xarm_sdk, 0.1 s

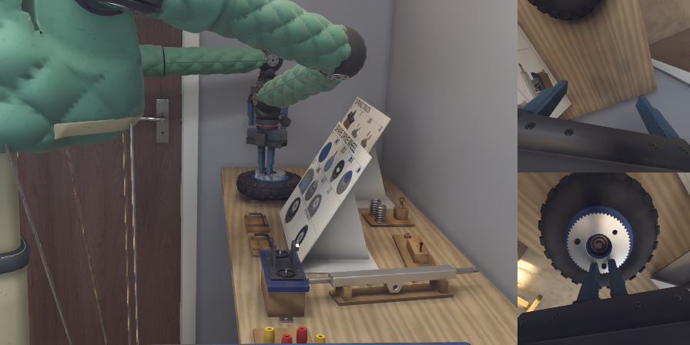R 737 277 93, 0 0 -100, 47 -88 0, 15. L 886 488 181, 0 0 -100, -41 91 0, 110. Base. Camera -413 -1347 591, 55 80 -25, 83 -56 3
right.set_servo_cartesian([737.4, 276.7, 93.3, 179.8, 0.0, 27.9])
right.set_gripper_position(118)
left.set_servo_cartesian([886.3, 488.2, 181.3, -180.0, 0.1, -155.6])
left.set_gripper_position(850)
base.move(0.0, 0.0, 0.0)

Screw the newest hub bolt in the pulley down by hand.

right.set_servo_cartesian([737.6, 277.0, 93.4, 179.9, 0.1, 27.9])
right.set_gripper_position(3)
left.set_servo_cartesian([886.4, 488.3, 181.4, -180.0, 0.1, -155.6])
